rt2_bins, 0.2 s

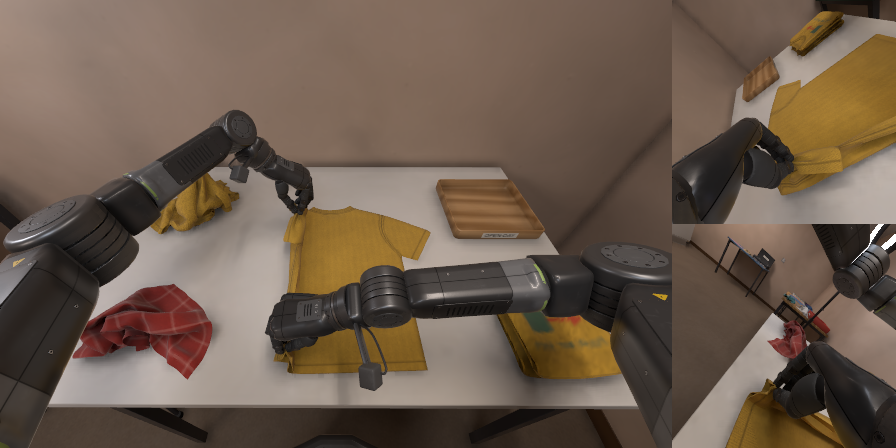R 309 95 829, 1 35 -94, 0 94 35, 0, tips 16 35 123, 22 48 125, 3 45 125, -12 47 122, -28 49 110. L 615 93 877, 0 0 -100, -11 99 0, 0, tips 15 -40 124, 21 -53 126, 5 -51 125, -12 -47 122, -27 -49 109. Base. Head 0 42. Camera 113 0 1347, 69 0 -72, 0 -100 0

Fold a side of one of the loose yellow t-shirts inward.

0 128 121 125 126 129 128 255 128 128 128 128 128 128 128 128 128 128 128 128 128 128 128 128 110 118 128 127 122 255 128 128 128 128 128 128 128 128 128 128 128 128 128 128 128 128 128 128 128 128
